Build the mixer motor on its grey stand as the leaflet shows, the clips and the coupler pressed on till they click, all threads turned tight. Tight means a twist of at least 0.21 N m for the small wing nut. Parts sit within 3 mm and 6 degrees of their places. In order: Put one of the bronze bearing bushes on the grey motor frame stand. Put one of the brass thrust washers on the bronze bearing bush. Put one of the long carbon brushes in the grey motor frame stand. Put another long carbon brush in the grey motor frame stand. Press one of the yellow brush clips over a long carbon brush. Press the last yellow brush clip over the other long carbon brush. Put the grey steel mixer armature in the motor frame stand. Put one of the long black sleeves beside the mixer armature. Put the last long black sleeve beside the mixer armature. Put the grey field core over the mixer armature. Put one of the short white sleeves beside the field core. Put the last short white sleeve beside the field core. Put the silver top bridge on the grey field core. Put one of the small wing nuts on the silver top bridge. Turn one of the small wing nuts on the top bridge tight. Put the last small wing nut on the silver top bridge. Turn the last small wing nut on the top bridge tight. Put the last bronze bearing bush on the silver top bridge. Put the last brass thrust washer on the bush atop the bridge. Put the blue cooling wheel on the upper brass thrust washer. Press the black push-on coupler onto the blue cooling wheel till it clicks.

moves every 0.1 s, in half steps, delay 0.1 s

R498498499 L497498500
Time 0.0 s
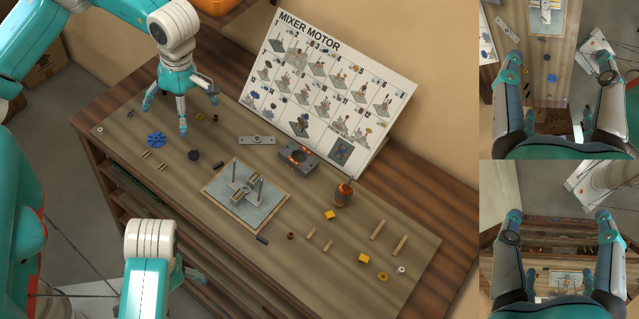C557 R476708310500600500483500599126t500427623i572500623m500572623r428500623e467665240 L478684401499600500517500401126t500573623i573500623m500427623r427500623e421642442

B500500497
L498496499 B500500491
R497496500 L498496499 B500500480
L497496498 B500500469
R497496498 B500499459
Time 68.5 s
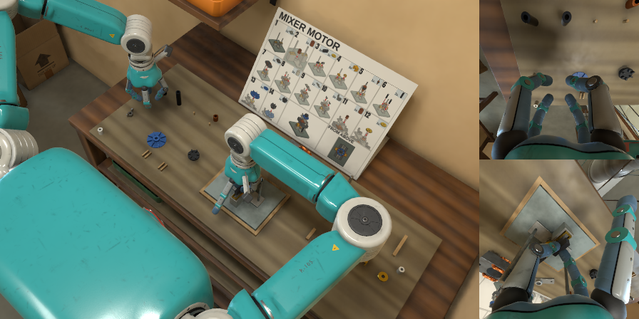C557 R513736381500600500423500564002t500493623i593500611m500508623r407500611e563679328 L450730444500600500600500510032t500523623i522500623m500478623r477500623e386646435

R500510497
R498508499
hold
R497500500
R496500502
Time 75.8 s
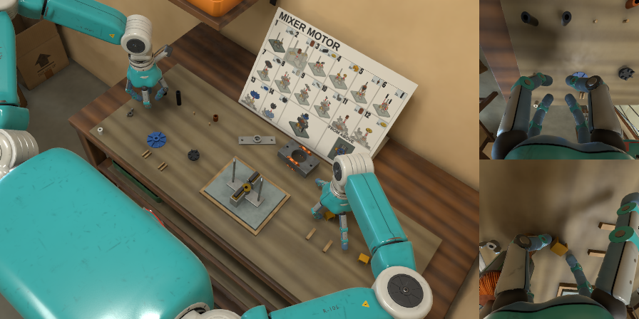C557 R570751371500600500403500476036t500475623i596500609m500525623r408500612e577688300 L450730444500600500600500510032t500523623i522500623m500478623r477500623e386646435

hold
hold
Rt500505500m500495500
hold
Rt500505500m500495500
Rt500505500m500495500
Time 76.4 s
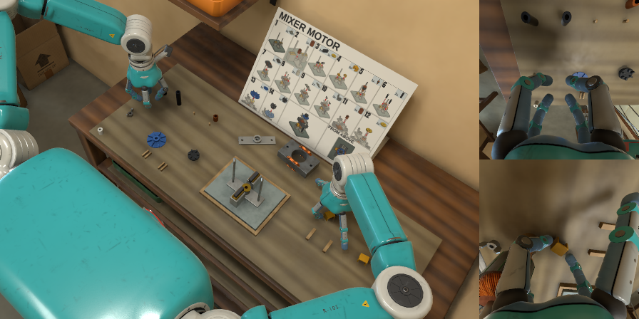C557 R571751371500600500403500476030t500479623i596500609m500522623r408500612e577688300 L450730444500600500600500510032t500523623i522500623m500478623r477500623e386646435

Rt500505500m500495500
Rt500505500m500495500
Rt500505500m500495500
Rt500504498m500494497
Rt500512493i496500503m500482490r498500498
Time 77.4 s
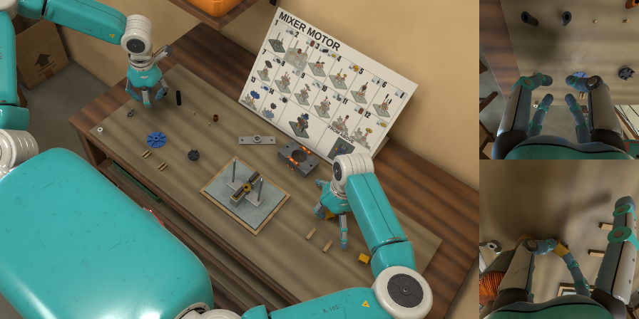C557 R571751371500600500403500476016t500486622i591500613m500515622r411500615e577688300 L450730444500600500600500510032t500523623i522500623m500478623r477500623e386646435

Ri494500504r504500502
R498484499i494500504r502500502
R498462499i494500503
R498434499t500520488i494500503r504500502
R493414499i494500503r503500502e498456499 Le500498500
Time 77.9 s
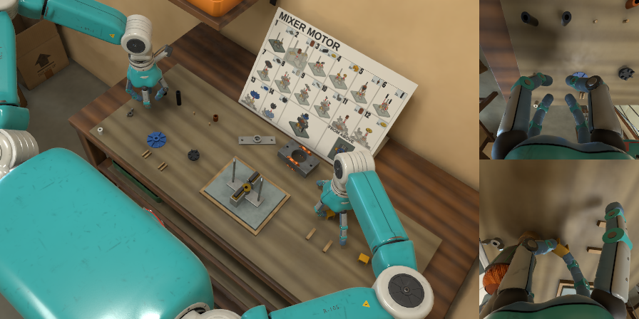C557 R571748372500600500403500476016t500486622i583500618m500516622r415500617e577687300 L450730444500600500600500510032t500523623i522500623m500478623r477500623e386646435

R476410507500510500500i495500503r503500502e494454511
R451424519500530500500r503500502e488460527
R428448531500546500500t500520487r501500501
R414474538500550500500
R409488542500550500500r498500499
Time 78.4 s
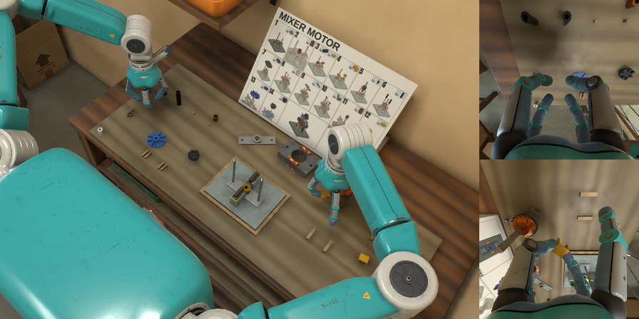C557 R561729375500600500400500495016t500486622i576500622m500515622r419500620e575677304 L450730444500600500600500510032t500523623i522500623m500478623r477500623e386646435

R406494542500550500500r497500498
R407494540500550500500
R407494540500552500500
R410500540499552502500e458494564
R414512538500550500500e457496558
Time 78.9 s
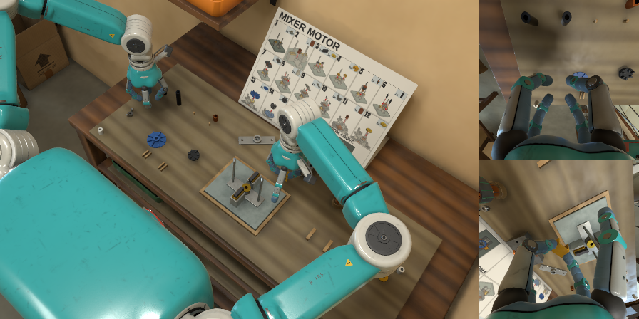C557 R537727387500600500409500540016t500486622i576500622m500515622r418500619e567676321 L450730444500600500600500510032t500523623i522500623m500478623r477500623e386646435

R436524528500538500500
R467536512502518501500
R494532501
R500516497
R498500499500500500500
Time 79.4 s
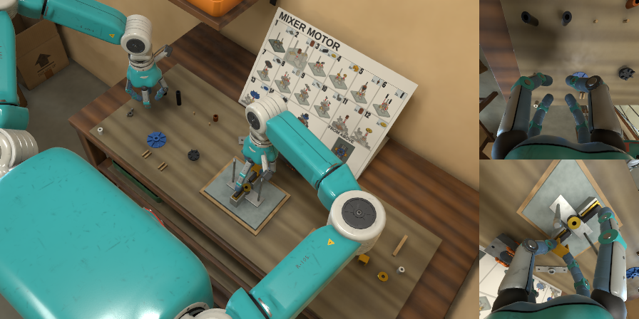C557 R524734393500600500422500563016t500486622i576500622m500515622r418500619e561678331 L450730444500600500600500510032t500523623i522500623m500478623r477500623e386646435

R498496499
hold
Ri509500495r495500497
Ri511500494
Ri510500494
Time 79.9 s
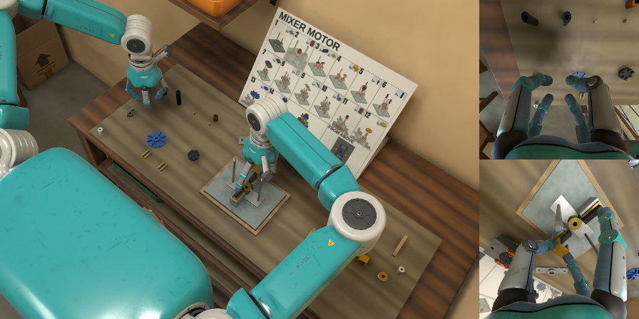C557 R524735393500600500423500563016t500486622i577500622m500515622r417500619e561678331 L450730444500600500600500510032t500523623i522500623m500478623r477500623e386646435

Ri508500494r495500497
Ri507500495r495500497
Ri508500494r495500496
Ri506500495r496500496
hold
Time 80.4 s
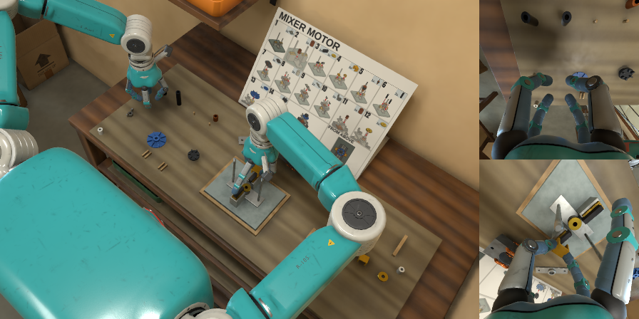C557 R524735393500600500422500563016t500486622i591500613m500515622r411500615e561678331 L450730444500600500600500510032t500523623i522500623m500478623r477500623e386646435

hold
hold
R498508496500506500500
R497518495500512500500
R498516496500510500500
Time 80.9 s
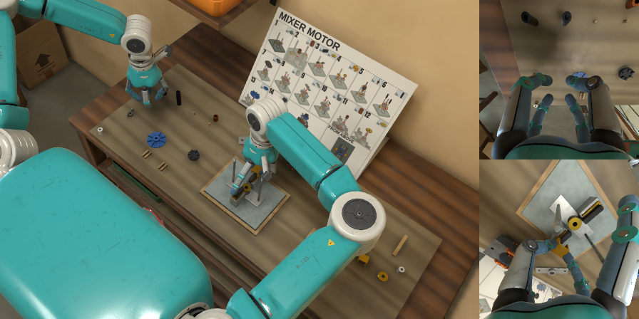C557 R524735393500600500424500564016t500486622i594500610m500515622r412500615e561679331 L450730444500600500600500510032t500523623i522500623m500478623r477500623e386645435

R498508499
R497502500
R496500499
R494500501
hold
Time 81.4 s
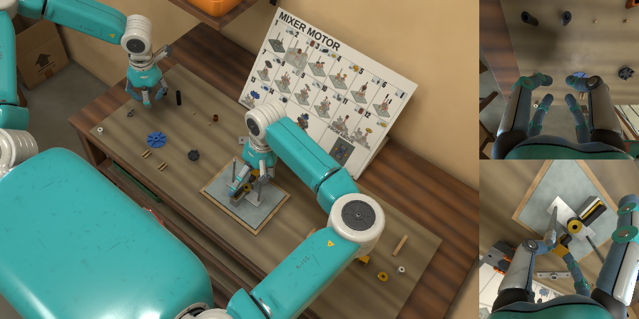C557 R523738393500600500427500568016t500486622i594500610m500515622r412500615e561680331 L450730444500600500600500510032t500523623i522500623m500478623r477500623e386645435

R497498500
hold
R498498499
R501498498
hold
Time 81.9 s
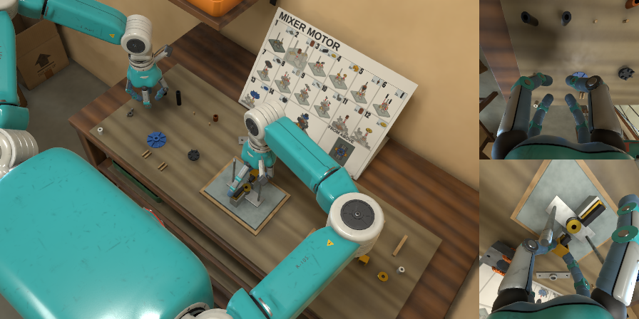C557 R523739393500600500426500568016t500486622i594500610m500515622r412500615e561680331 L450730444500600500600500510032t500523623i522500623m500478623r477500623e386646435

R500498497
R500498497
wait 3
R498500499
R498506499
R498510499
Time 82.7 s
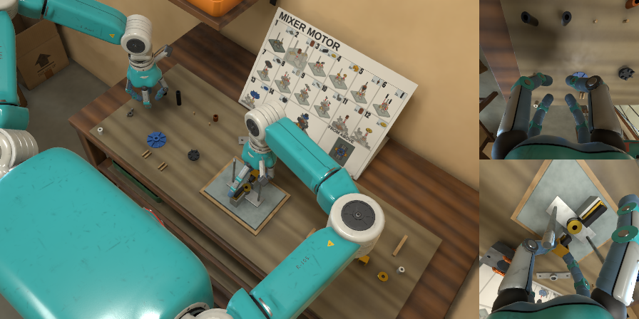C557 R523739393500600500426500568016t500486622i594500610m500516622r412500615e561681331 L450730444500600500600500510032t500523623i522500623m500478623r477500623e386646435

R500510497
R500512497
hold
hold
R500514497
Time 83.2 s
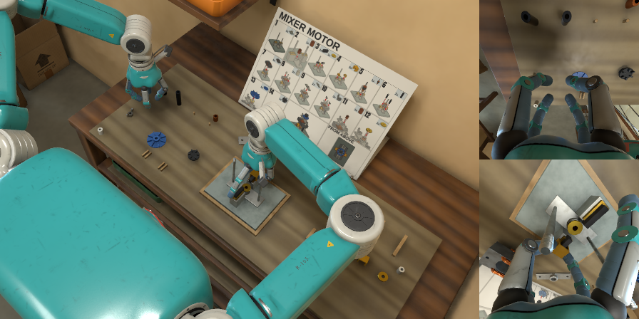C557 R523740393500600500426499568015t500487622i594500610m500515622r412500615e561681331 L450730444500600500600500510032t500523623i522500623m500478623r477500623e386645435

R500516497
R500516497498500499500
hold
hold
R500506497
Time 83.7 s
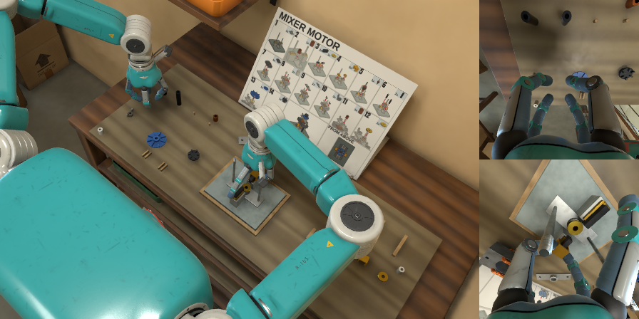C557 R523740393500600501427500568015t500487622i594500610m500515622r412500615e561681331 L450730444500600500600500510032t500523623i522500623m500478623r477500623e386646435

R500500497
R500494497
R500490497
hold
hold
hold
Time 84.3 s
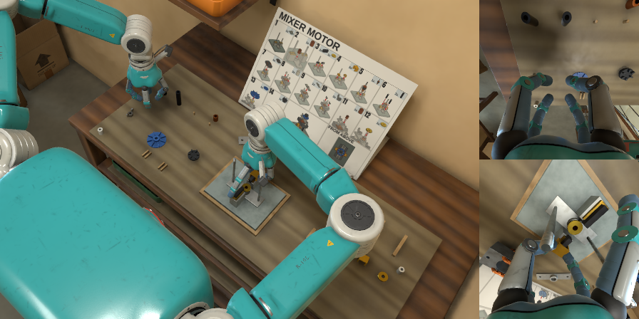C557 R523740393500600500426500568016t500487622i594500610m500516622r412500615e561681331 L450730445500600500600500510032t500523623i522500623m500478623r477500623e386646435

Rt500510494m500484491r498500498
R498496499t500500499m500499500r499500500
Rt500498500m500501500
Rt500498500m500502500
Rt500497500m500503500
R500494497t500493500i501500500m500507499r498500498
R501474496i501500499m500506500r495500496
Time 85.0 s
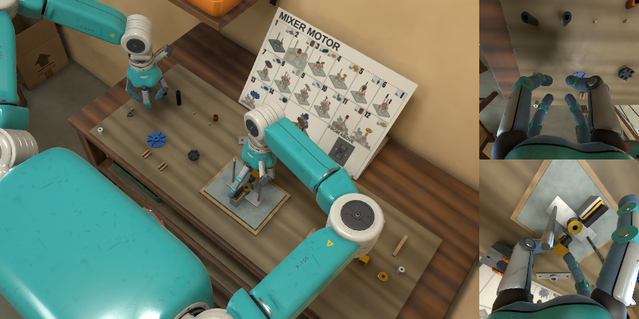C557 R523739393500600500426500568023t500483622i594500610m500519623r411500615e561681331 L450730444500600500600500510032t500523623i522500623m500478623r477500623e386645435

R506454492500498500500t500494501i501500499r494500495
R527450473500494500500r494500495
R552458452500488500500i501500499e537474445
R565466442500486500500i501500500e543480432
R568468439500486500500e540484429
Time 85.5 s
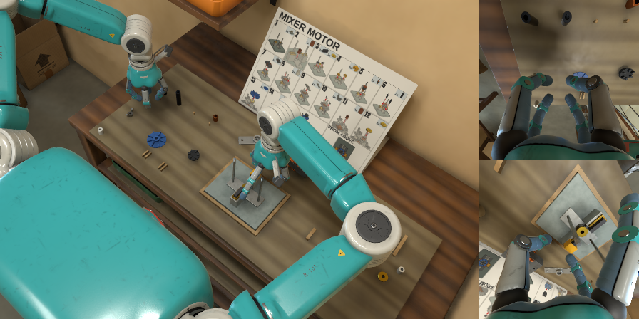C557 R532729386500600500423500563035t500476623i595500609m500524623r405500609e565676324 L450730444500600500600500510032t500523623i522500623m500478623r477500623e386645435

R565470440500486500500r499500499e537484424
R565470440500486500500
R568470439500486500500
R568468439500486500500
R568468439498486499500
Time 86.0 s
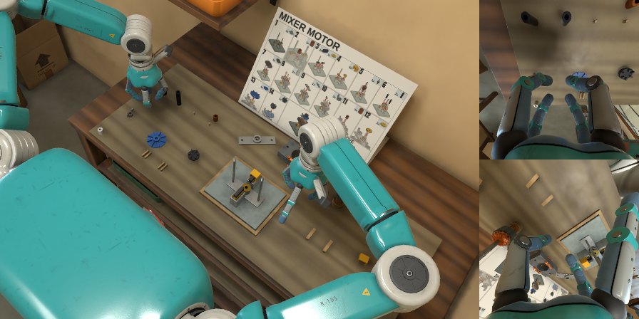C557 R550722370500600501415500553035t500476623i596500609m500524623r404500608e574672304 L450730444500600500600500510032t500523623i522500623m500478623r477500623e386646435

R563470443500488500500
R551476454500490500500
R537482468500492500500
R518490484
R505496494
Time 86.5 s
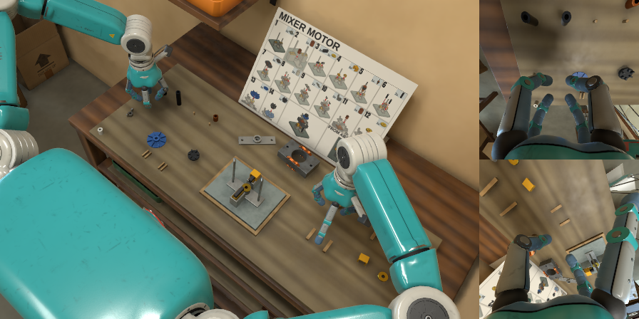C557 R564716358500600501410500544035t500476623i596500609m500524623r404500608e578670288 L450730444500600500600500510032t500523623i522500623m500478623r477500623e386646435

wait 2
L498498499
R498498499e499490502 Le503496503
Re500486500 L498500499e506490505
R498498499e500484500 Le509484505
Re502484501 Le512482505
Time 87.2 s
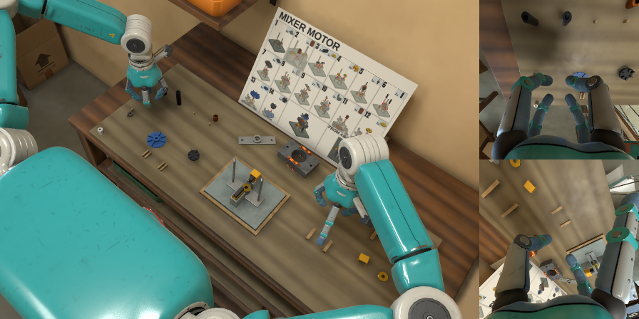C557 R564716358500600500410500544035t500476623i596500609m500524623r404500608e578668287 L450730444500600500600500510032t500523623i522500623m500478623r477500623e386645435

R500500500e502482501 L500498500e512478507
Re502480501 L500498500e514476509
Re502478501 Le515474507
Re502478501 Le515476507
Re502476501 Le515476507
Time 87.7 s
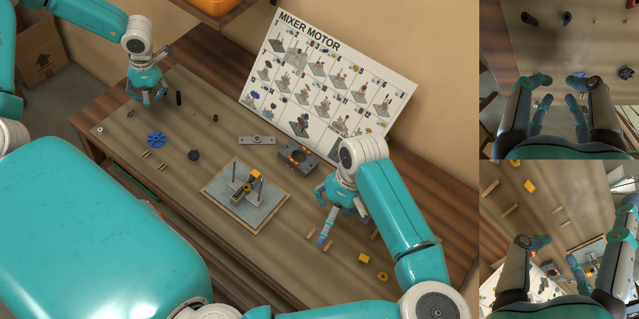C557 R564716358500600500410500544035t500476623i596500609m500524623r404500608e578663287 L450731444500600500600500510032t500523623i522500623m500478623r477500623e389639437

Re502478501 Le515478507
R500496497e502482501 Le513482506
Re502486501 L501496498e509486505
R498496499e500488503 Le507488504
L498494499
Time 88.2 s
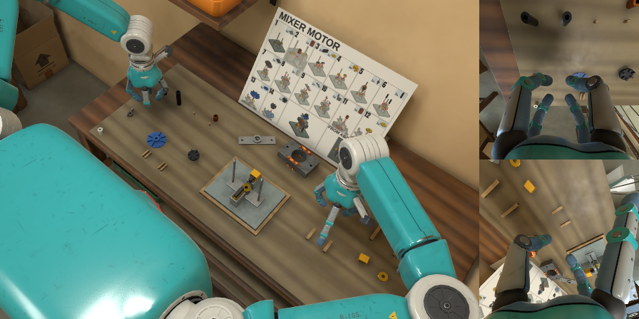C557 R564716358500600500410500544035t500476623i596500609m500524623r404500608e578658287 L450731444500600500600500510032t500523623i522500623m500478623r477500623e393633439

hold
hold
hold
hold
hold
Re499488502
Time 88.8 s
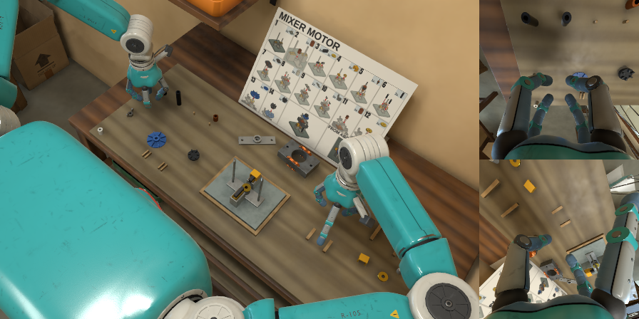C557 R564716358500600500410500544035t500476623i596500609m500524623r404500608e578657287 L450730444500600500600500510032t500523623i522500623m500478623r477500623e393632439

Re496468502
Re492454506
Re489448507
Re487448510 L498498499
Re485448509
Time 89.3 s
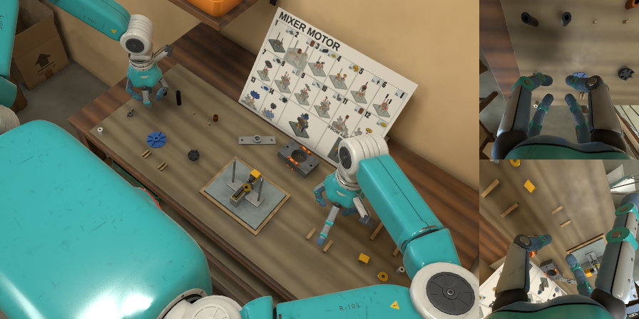C557 R564716358500600500410500544035t500476623i596500609m500524623r404500608e577648288 L450730444500600500600500510032t500523623i522500623m500478623r477500623e394632439

Re484452513
Re483454514
Re480454515
R500496500e478454518
Re476454519
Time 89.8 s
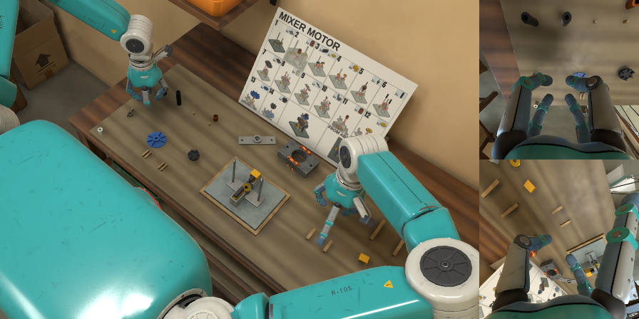C557 R564716358500600500410500544035t500476623i596500609m500524623r404500608e572635291 L450731444500600500600500510032t500523623i522500623m500478623r477500623e394632439

Re475456521
Re471456523
hold
hold
hold
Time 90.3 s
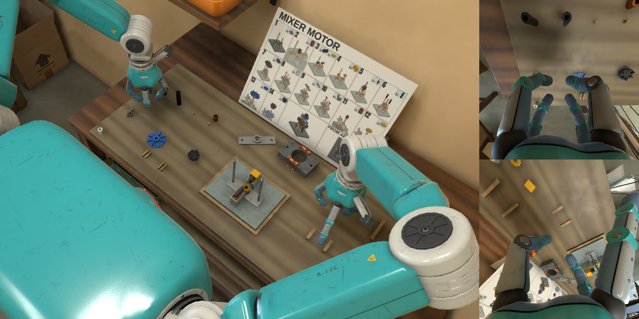C557 R564716358500600500410500544035t500476623i596500609m500524623r404500608e566624296 L450731445500600500600500510032t500523623i522500623m500478623r477500623e394632439

R515512489
R529526480500500497500e520528482
R548542470e533550470
R562554463500502500500
R564560460
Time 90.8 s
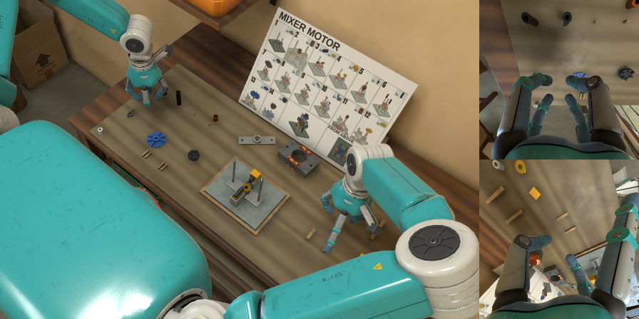C557 R570722354501600500410501544035t500476623i596500609m500524623r404500608e570630292 L450730445500600500600500510032t500523623i522500623m500478623r477500623e394632439

R563560461
R563558461
R562556463
R542550475
R519538487e505522509
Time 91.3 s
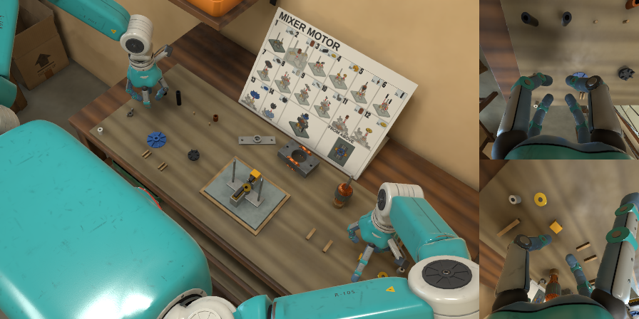C557 R587738344500600500411500545035t500476623i596500609m500524623r404500608e575642286 L450730444500600500600500510032t500523623i522500623m500478623r477500623e394632439

R504520495
hold
hold
hold
hold
hold
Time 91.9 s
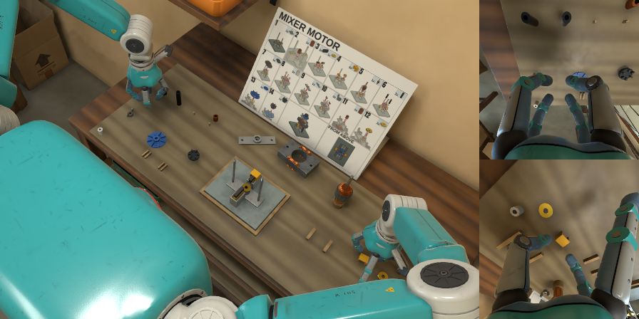C557 R590744342500600500411500545035t500476623i596500609m500524623r404500608e576645287 L450730444500600500600500510032t500523623i522500623m500478623r477500623e394632439

hold
R494512498500502500500e503512500
R490526500500504500500e506524499
R490534500500504500500e506528505
R494530501
R497518500
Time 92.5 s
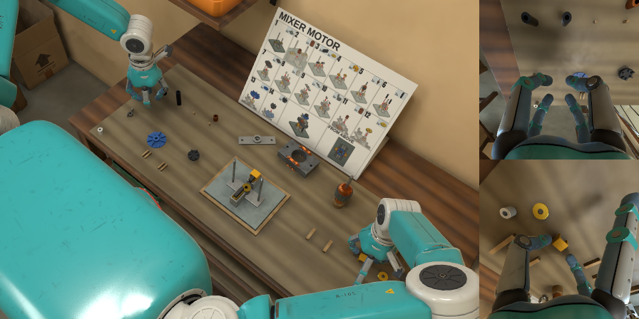C557 R588749343500600500411500547035t500476623i596500609m500524623r404500608e577649288 L450730444500600500600500510032t500523623i522500623m500478623r477500623e394632439

hold
hold
hold
Rt500505500m500495500
hold
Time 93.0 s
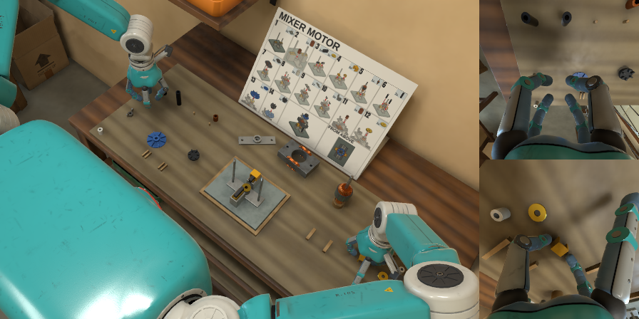C557 R588751343500600500412500547035t500476623i596500609m500524623r404500608e577651289 L450730444500600500600500510032t500523623i522500623m500478623r477500623e394632439

Rt500505500
Rt500505500m500495500
Rt500505500m500495500
Rt500505500m500495500
Rt500505500m500495500
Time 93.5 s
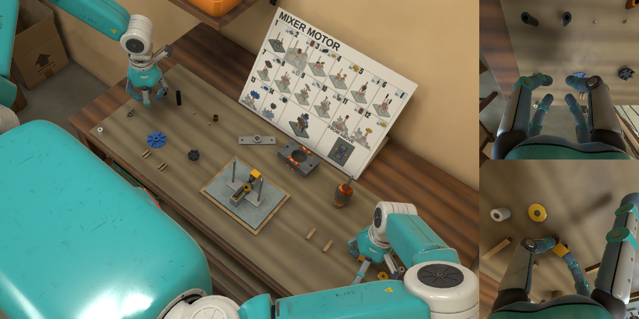C557 R588751343500600500412500547021t500484623i596500609m500517623r404500608e577651289 L450730444500600500600500510032t500523623i522500623m500478623r477500623e394632439

Rt500505498m500493497r501500501
Rt500513492i498500502m500481489r503500503
Rt500520487i495500504m500471480r505500504
Rt500521486i493500505m500470479r505500504
Rt500521486i494500505m500470479r505500504
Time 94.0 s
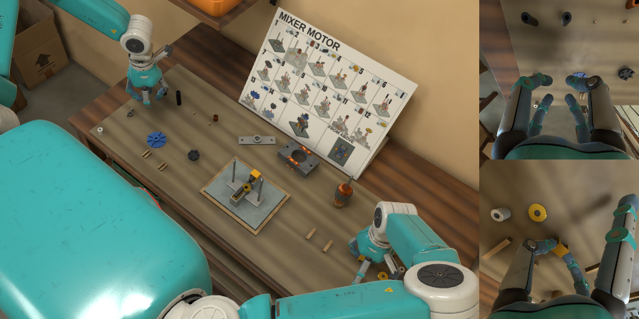C557 R588751343500600500412500547016t500486623i593500611m500515623r407500611e577651289 L450730444500600500600500510032t500523623i522500623m500478623r477500623e394632439

Rt500521487i495500504r505500504
Ri494500504r505500504
Rr506500504
R494486498r506500504
R487466497500502500500i495500503r506500504
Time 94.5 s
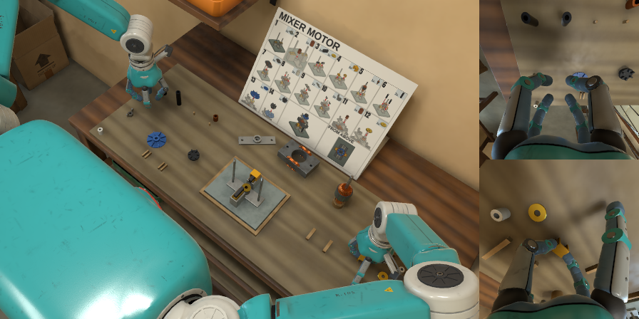C557 R588751343500600500412500547016t500486622i584500618m500515623r414500617e577651289 L450730444500600500600500510032t500523623i522500623m500478623r477500623e394632439

R468452497500504500500i494500503r505500503
R439448496500504500500
R416448496500506500500
R409450498500506500500i497500502r501500501e487456497
R408456505500506500500e485460511
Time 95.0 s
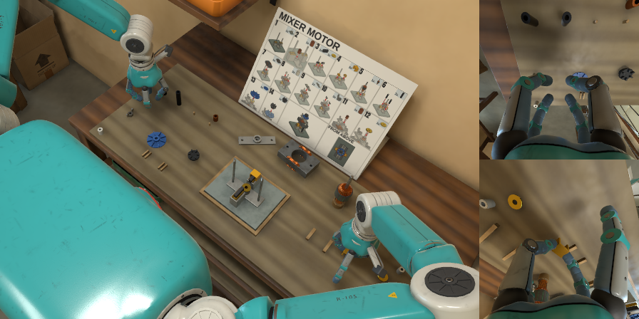C557 R574739342500600500414500550016t500486622i578500621m500515623r420500620e575642285 L450730444500600500600500510032t500523623i522500623m500478623r477500623e394632439

R406462516500506500500e486468527
R409470529499508502500t500520487i499500500r497500498e485478547
R412478541499506502500i501500499r496500497e482482563
R413486550500506500500
R416492558500506500500i499500500r500500499
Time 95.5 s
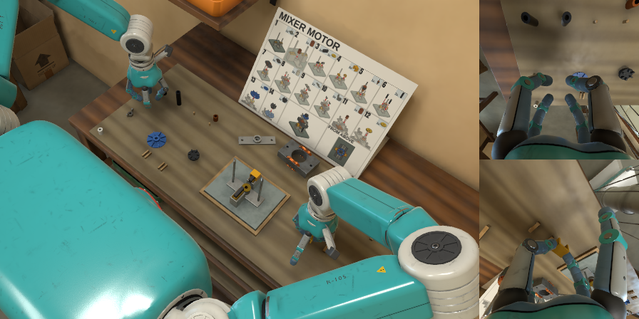C557 R550732350501600500417501555016t500486622i577500622m500515623r418500619e571634294 L450730444500600500600500510032t500523623i522500623m500478623r477500623e394632439

R418496562500506500500r503500502
R420498563502506501500r505500503e463502586
R418498562502506501500e457502584
R418498562502506501500r502500501e453504580
R421498562500506500500
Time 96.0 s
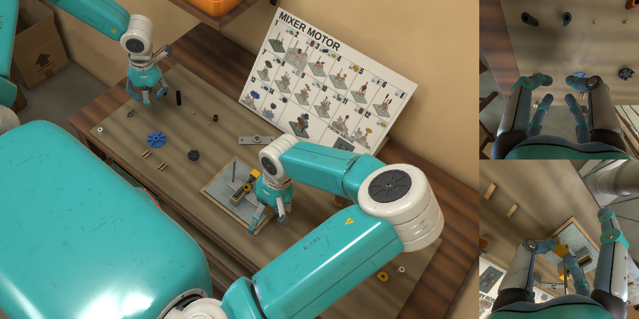C557 R528731366501600500420501560016t500486622i575500622m500515623r421500621e562634317 L450730444500600500600500510032t500523623i522500623m500478623r477500623e394632439

R421496562500506500500
R435504550502506501500
R460518530
R483520512
hold
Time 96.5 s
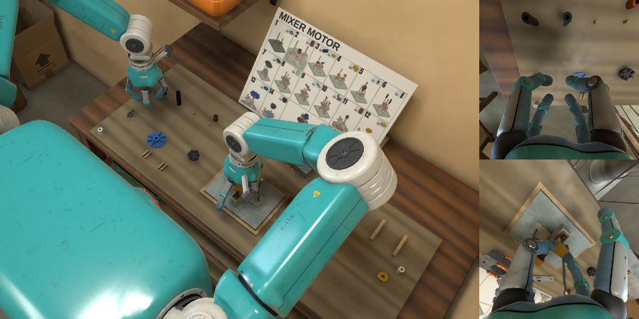C557 R512734379500600500423500563016t500486622i575500622m500515623r421500621e551638333 L450730445500600500600500510032t500523623i522500623m500478623r477500623e394632439

R498500499
hold
hold
Ri512500493m500470478r492500495
hold
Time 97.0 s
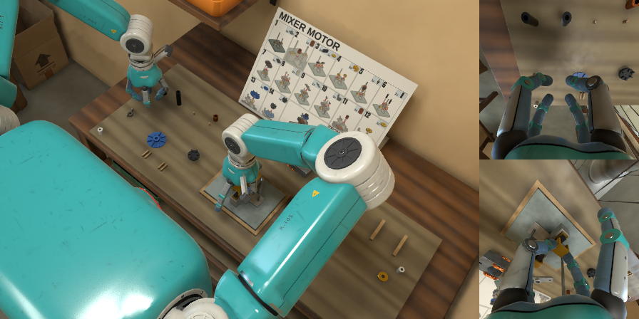C557 R512735379500600500423500563016t500486622i575500622m500515623r421500621e550639334 L450730444500600500600500510032t500523623i522500623m500478623r477500623e394632439

Ri512500493r492500495
Ri512500492r492500494
Rr493500494
Rr493500495
hold
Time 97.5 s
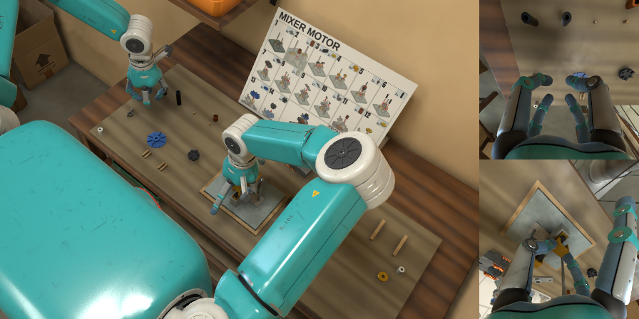C557 R512735379500600500423500563016t500486622i593500611m500515623r409500613e550639334 L450730444500600500600500510032t500523623i522500623m500478623r477500623e394632439

hold
hold
R501510496
R501520493e494506508
R498518493e494506508
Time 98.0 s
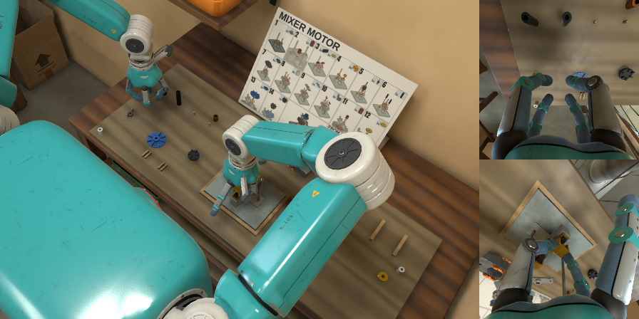C557 R512737379500600500423500563016t500486622i594500610m500515623r405500610e550640334 L450730444500600500600500510032t500523623i522500623m500478623r477500623e394632439

R497508497
R497504500
R497502500
R496502502
R495502503
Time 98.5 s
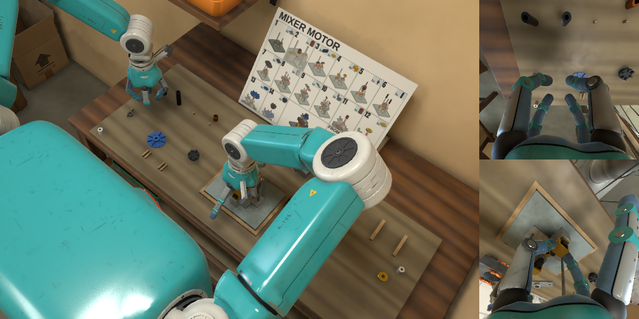C557 R512738379500600500423500563015t500486623i594500610m500514622r406500610e550640335 L450730444500600500600500510032t500523623i522500623m500478623r477500623e394632439

hold
hold
R498498499
R500498497
hold
